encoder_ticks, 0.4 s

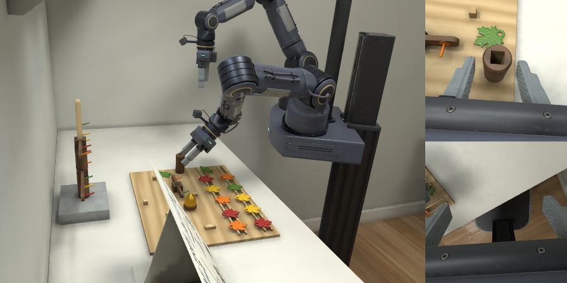R joints -30 37 4 89 -21 67 44, 446 3 286, 0 0 -100, 0 -100 0, 110. L joints 41 67 38 127 31 -78 127, 468 252 63, 64 30 -71, 43 -90 0, 49. Torso joints 573. Base. Camera 252 1440 591, 9 -93 -36, -99 -12 6
1706,2472,2096,3057,1810,2811,2550,110,2512,2807,2481,3491,2404,1165,3494,49,573,0,0,2048

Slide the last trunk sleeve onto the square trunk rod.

1706,2472,2096,3057,1810,2811,2550,110,2516,2830,2463,3460,2378,1182,3492,49,573,0,0,2048
